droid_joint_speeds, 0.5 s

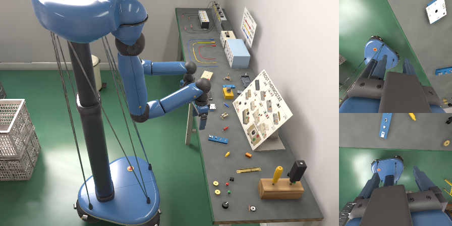R joints -2 -2 115 0 -113 2, 411 -204 201, 0 0 -100, 0 -100 0, 94. L joints -19 6 89 0 -96 54, 453 87 111, 0 0 -100, 57 -82 0, 46. Torso joints 830. Base. Camera -79 -1238 1246, 23 71 -66, 96 -27 4

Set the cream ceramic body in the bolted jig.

[0.00, 0.00, 0.01, 0.00, 0.00, 0.00, 0.00, 0.00, 0.00, 0.01, 0.00, 0.00, 0.00, 0.51, 0.000, 0.136, 0.014, -0.134]
